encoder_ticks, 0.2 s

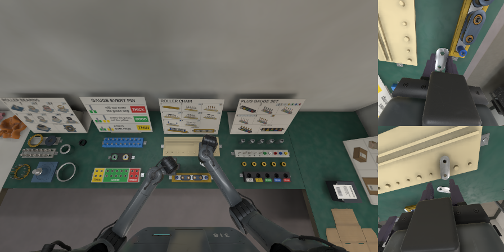R joints 0 -1 -30 86 48 -91 -14, 367 -110 84, -8 -1 -100, -8 -100 1, 41. L joints -17 11 -27 106 -24 -86 -37, 263 96 92, 0 -1 -100, -100 0 0, 28. Torso joints 642. Base. Head 0 69. Camera 216 0 949, 36 0 -93, 0 -100 0
2046,2033,1711,3024,2593,1015,1892,41,1856,2168,1741,3256,1775,1073,1622,28,642,0,0,2048,2048,2829

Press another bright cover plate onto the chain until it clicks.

2058,2010,1755,2981,2598,1045,1911,41,1854,2168,1741,3258,1775,1071,1622,0,642,0,0,2048,2048,2829
